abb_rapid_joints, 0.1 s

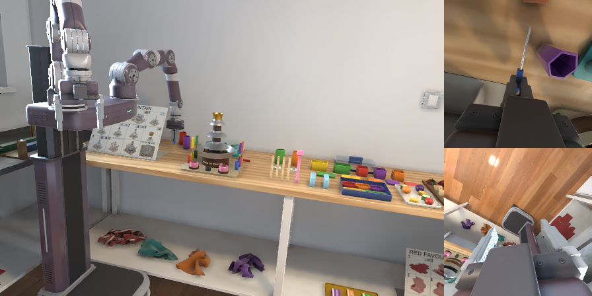R joints 46 -11 44 99 0 48 0, 276 -407 1137, 0 0 -100, -71 -70 0, 94. L joints 78 63 10 89 1 19 14, 146 592 859, 0 -3 -100, 100 5 0, 11. Torso joints 823. Base. Camera 896 -1207 1337, -24 94 -25, 96 26 6
T_ROB_R: MoveAbsJ [45.6,-11.2,44.2,99.2,0.2,47.9,-0.2], vmax, fine, tool0;
T_ROB_R: g_MoveTo 94.0;
T_ROB_L: MoveAbsJ [78.0,63.2,10.0,89.5,0.7,19.0,13.9], vmax, fine, tool0;
T_ROB_L: g_MoveTo 11.0;
Set_torso [822.7];
Set_base [0.0,0.0,0.0];

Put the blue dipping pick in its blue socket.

T_ROB_L: MoveAbsJ [75.6,60.6,10.2,91.7,2.8,20.6,24.4], vmax, fine, tool0;
T_ROB_L: g_MoveTo 8.2;
Set_base [0.0,-0.1,0.0];
